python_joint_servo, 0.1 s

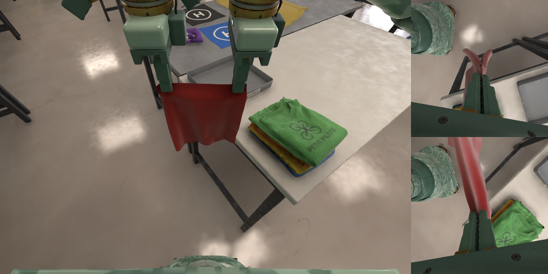R joints 108 22 -74 102 152 -135 42, 435 -62 302, 1 1 -100, 100 1 1, 2. L joints 121 25 -89 103 150 -117 29, 434 72 306, 1 0 -100, 100 1 1, 2. Torso joints 290. Base. Head 0 54. Camera 158 0 515, 59 0 -81, 0 -100 0
right.servo_j([1.888, 0.383, -1.300, 1.781, 2.658, -2.349, 0.741])
right.gripper.move(0.002)
left.servo_j([2.105, 0.443, -1.551, 1.804, 2.617, -2.040, 0.502])
left.gripper.move(0.002)
torso.move(0.290)
base.move(0.000, 0.000, 0.000)
head.move(-0.001, 0.944)

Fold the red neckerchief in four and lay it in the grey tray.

right.servo_j([1.889, 0.382, -1.302, 1.780, 2.659, -2.350, 0.742])
right.gripper.move(0.001)
left.servo_j([2.105, 0.444, -1.551, 1.804, 2.617, -2.041, 0.501])
left.gripper.move(0.000)
base.move(0.011, 0.017, -0.032)
